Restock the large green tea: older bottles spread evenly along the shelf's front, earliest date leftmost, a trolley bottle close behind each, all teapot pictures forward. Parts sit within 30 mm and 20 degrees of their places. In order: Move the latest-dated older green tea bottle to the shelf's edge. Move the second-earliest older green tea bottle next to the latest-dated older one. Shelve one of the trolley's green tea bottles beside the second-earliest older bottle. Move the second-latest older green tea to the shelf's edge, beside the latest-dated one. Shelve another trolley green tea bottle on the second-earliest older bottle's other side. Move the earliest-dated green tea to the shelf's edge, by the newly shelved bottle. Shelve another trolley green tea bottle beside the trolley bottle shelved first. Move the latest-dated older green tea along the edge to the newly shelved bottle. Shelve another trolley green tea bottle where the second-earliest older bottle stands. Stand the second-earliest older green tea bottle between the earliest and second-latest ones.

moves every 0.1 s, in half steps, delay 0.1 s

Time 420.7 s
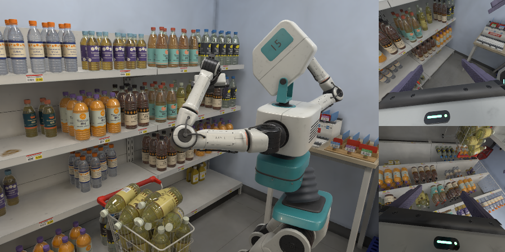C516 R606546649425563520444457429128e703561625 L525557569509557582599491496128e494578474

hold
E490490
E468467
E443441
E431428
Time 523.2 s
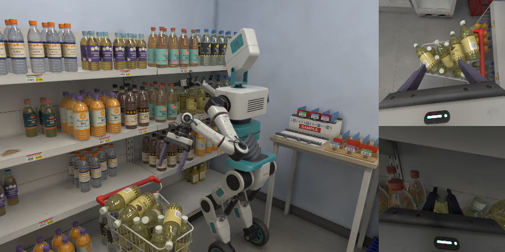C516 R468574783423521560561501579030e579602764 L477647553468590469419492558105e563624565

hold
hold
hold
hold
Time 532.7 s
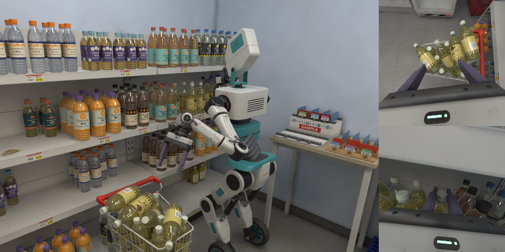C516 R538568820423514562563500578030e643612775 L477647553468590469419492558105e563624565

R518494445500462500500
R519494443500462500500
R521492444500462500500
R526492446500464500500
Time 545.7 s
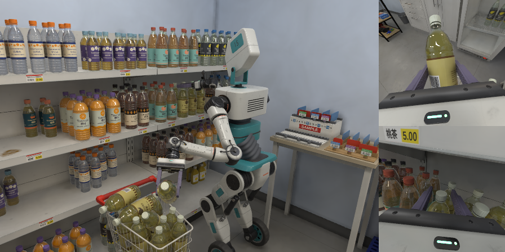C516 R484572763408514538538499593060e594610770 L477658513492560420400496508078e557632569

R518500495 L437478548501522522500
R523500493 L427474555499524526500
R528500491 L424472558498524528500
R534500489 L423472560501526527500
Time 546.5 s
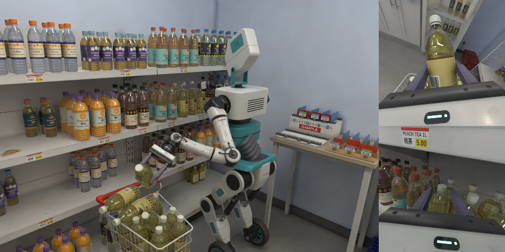C516 R496572758408514537538499593060e599612771 L446649537443547432418460541078e557637574

R527498479500496500515 L426468561500526529500
R521496479499494497500 L427470559501526527500
R512494479499492497500 L428470562501528527500
R506492476500490496500 L434466564500528529500
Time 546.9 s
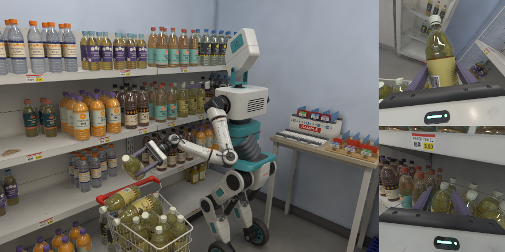C516 R501572753407515533534499594065e601612772 L429644550423533446438445555079e554640577

R502492472498486495500 L441462568500526529500
R496490474498486495500 L456456573499526526500
R495490476499486493500 L470450581499528526500
R494488473499484493500 L480444583499528526500e506512520
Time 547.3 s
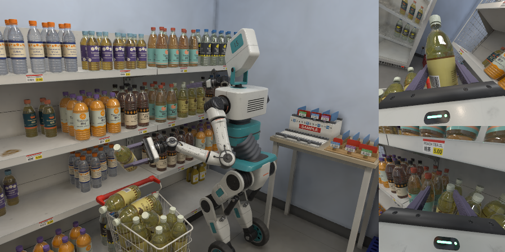C516 R500570747405519524524499597075e600610773 L417636565408515463463435566079e552643580

R493488471498484495500 L486442586499528526500
R494490473498484495500 L487440588499528526500
R494490473500486496500 L487442586500528524500
R495488472500484496500e492478503 L487442586499530526500
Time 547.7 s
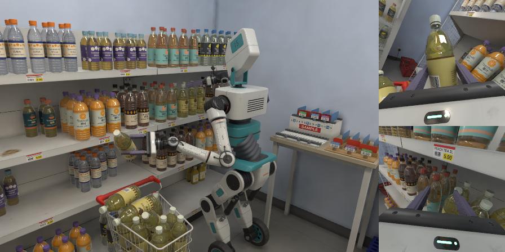C516 R499568741404524512512499599075e597606773 L414625584401497484491431572079e552645584

R495488472499484493500 L489442587499530526500
R496488474498484495500 L492442586499528526500
R499488473499484497500 L492440586499528526500
R499488473499484497500 L492442586500528524500
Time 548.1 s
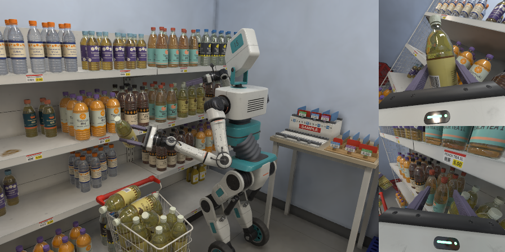C516 R497565735404528500500499600075e595602774 L411613603403478506520433571079e549648587

R500486471499484497500 L495442585500528524500
R499486473499484497500 L499442585499528526500
R500488476498486499500 L500448577500526524500
R502492486500492500500 L503466547501516513500
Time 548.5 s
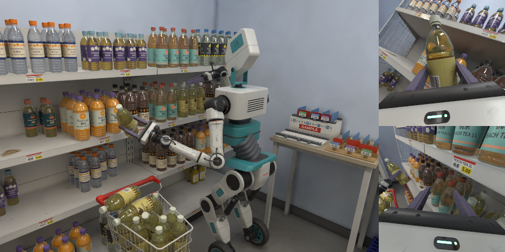C516 R497562728405530489488500599075e593599773 L410601622412460526547440564079e541650590

L502486514500506504500
hold
R502500501499500502500
hold
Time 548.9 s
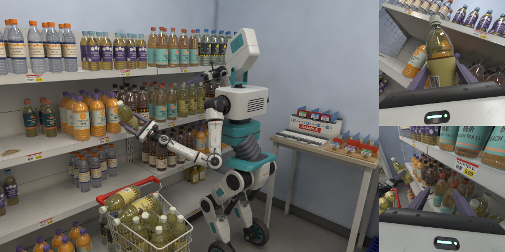C516 R497561727406530486486500599075e592599773 L410599625415457531552442562078e537651590

hold
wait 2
L502492501
R504498502
hold
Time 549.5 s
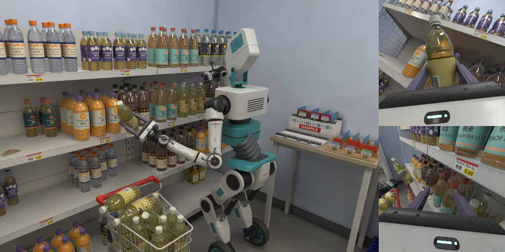C516 R497562727406530486486500599075e592599773 L410599625415457531552441562078e537651590

hold
hold
R502492486500492500500 L518474532498514510500
R502486472500484500500 L535456564496526518500
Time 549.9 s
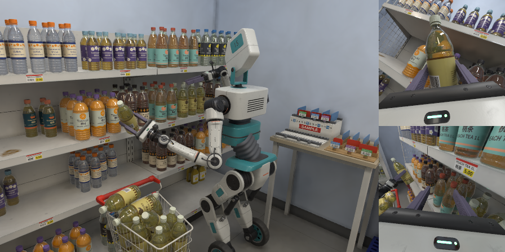C516 R497561727406530486485500599075e592599773 L410599626416457532553442562078e537651590

R502484472498482499500 L546452573495530520500
R501486474498484499500 L552454569496532518500
R502486470498484499500 L556454567496532518500e483486475
R503484469500482500500 L556456567495532520500e476486476
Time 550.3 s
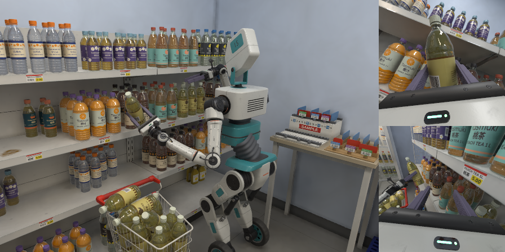C516 R497558720409530473472501596075e590598772 L421589642433447552574453548079e535649586

R503486473500484500500 L556458567494532519500
R503486475498484499500 L556458565494532517500
R503484473497484501500 L556456565496532518500
R504484471499484502500 L556458565496532518500
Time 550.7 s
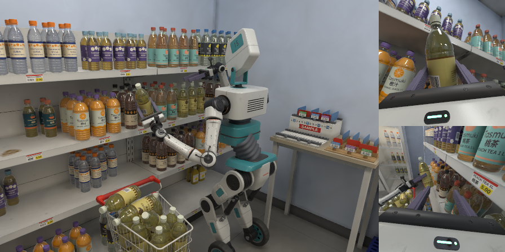C516 R497555714413531461460502592075e587596771 L433581657456442569590467529078e529645581

R505484474499484502500 L557458563494532519500
R506484476498484504500 L558458561494532519500
R506482476497484503500 L559462555494532517500
R508482473497484503500 L561470549495532515500
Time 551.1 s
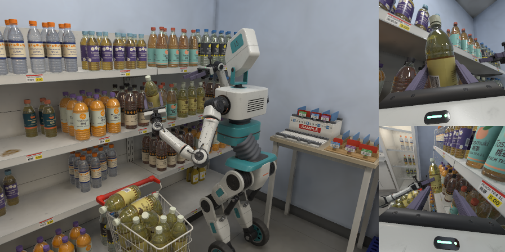C516 R498551709418529451449502586075e584595769 L446573671484442580598482506078e517641579

R508482473498484504500 L564478538493532515500
R508484477498484505500 L565486525490532513500e465470484
R509482475498484505500 L567492517489532510500e469466482
R510482474498484504500 L570494516491532511500e469470486
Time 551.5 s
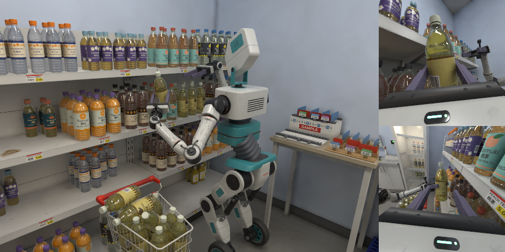C516 R499548703424525440438502579075e581595767 L461569678511448584598491482078e507636578

R509482475498484504500 L570494516491532511500e466472493
R508482477498484505500 L568494515491532511500e462470496
R509482475498484505500 L569494513490532513500
R510482474497484503500 L569494513490532513500
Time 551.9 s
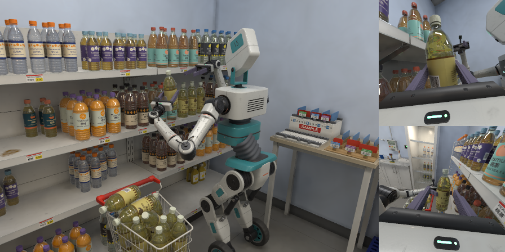C516 R501544697431522431429501570075e578595765 L476569681537457582591497458078e500629575

R508484477497486503500 L567494512489534510500
R506486481498488504500 L568494511489534510500
R507490485498490504500 L566494510491530511500
R506492487498492504500 L559496509491528511500
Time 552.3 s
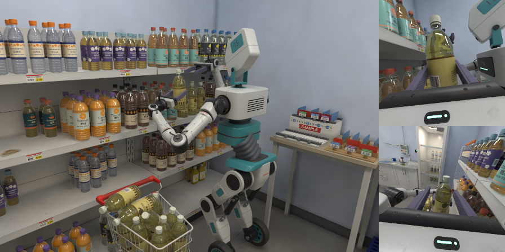C516 R503540693439519423422500563075e575594762 L491569684561468573577500436078e489620577

R504494491499494502500 L545496507492522507500
R502496496 L529496504496514505500e478474505
L514496502e490486502
hold
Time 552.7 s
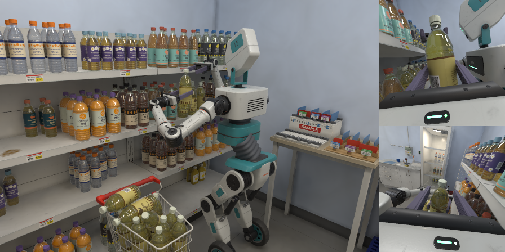C516 R503539691441518421420500560075e573594761 L500569685573476564566501425078e482613579

L500496500501500498500
hold
R501500498
R494498489
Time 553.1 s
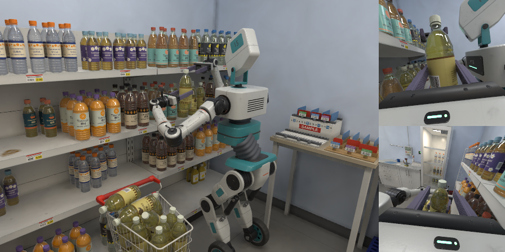C516 R503539691441518421420500560075e574594761 L500569685573476564566500425078e482612579

R486498478
R476498465
R470498456
R465498451
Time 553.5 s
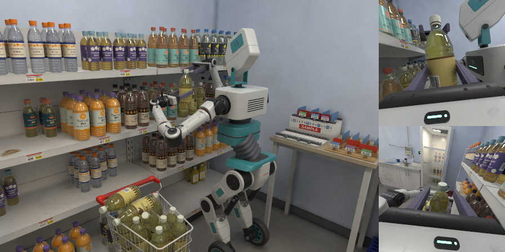C516 R499539685441518421420500560075e571592759 L500569686573476564566500425078e482613579

R467498452
R473498462
R483498475
R492498488
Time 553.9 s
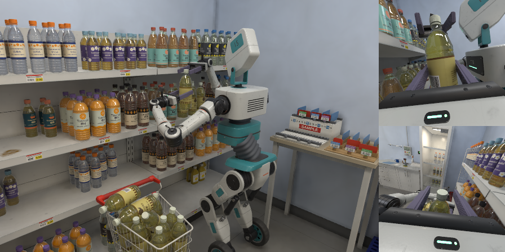C516 R492539676441518421420500560075e566590754 L500569685573476564566501425078e482613579

R500498496
hold
R502500501500500500460
R502500501502500501460
R502500501502500501460
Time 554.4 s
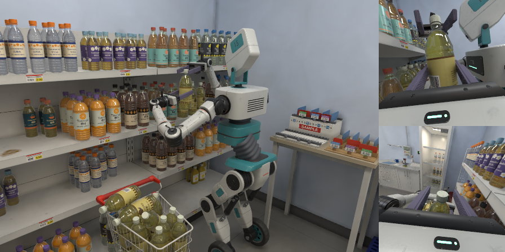C516 R491539675441518421420500560075e565589753 L500569685573476564566501425078e482613579

hold
R500498500500500500460
R500498500500500500460
R503500499500498500465
